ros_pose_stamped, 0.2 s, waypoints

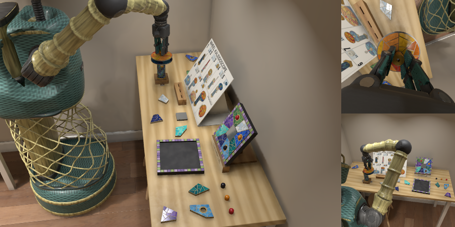R 624 72 1003, 0 1 -100, -82 58 0, 25. Camera 607 -1490 1808, 3 78 -62, 100 -4 0
pose: {position: {x: 0.6243, y: 0.0715, z: 1.0031}, orientation: {x: -0.459, y: 0.888, z: 0.003, w: 0.004}}
gripper: {position: 0.0247}

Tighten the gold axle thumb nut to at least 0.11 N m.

pose: {position: {x: 0.6244, y: 0.0712, z: 1.0039}, orientation: {x: -0.252, y: 0.968, z: 0.008, w: 0.002}}
gripper: {position: 0.0000}
